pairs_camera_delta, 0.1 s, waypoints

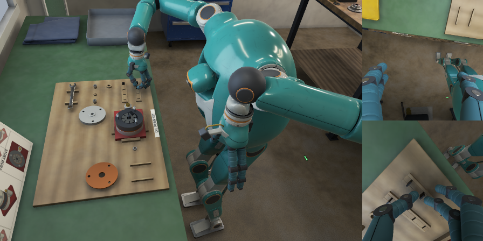R -194 -163 1274, -8 72 69, 88 38 -29, 19, tips 0 -16 146, 12 31 147, -12 9 145. L 108 100 710, -8 72 69, -28 -68 68, 126, tips 0 75 145, 12 -74 147, -12 -74 147. Base. Camera 822, 7 -72 -69

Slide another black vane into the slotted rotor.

R: position x=+0 y=+3 z=+3 rotation rx=+0.0 ry=+0.0 rz=+0.2 grip=+1 thumb thumb_x=+0 thumb_y=+0 thumb_z=+0 index index_x=+0 index_y=+0 index_z=+0 middle middle_x=+0 middle_y=+0 middle_z=+1 | L: position x=-1 y=+1 z=+1 rotation rx=+0.3 ry=+0.3 rz=-0.4 | base forward=+0 left=+1 turn_left=+0.0
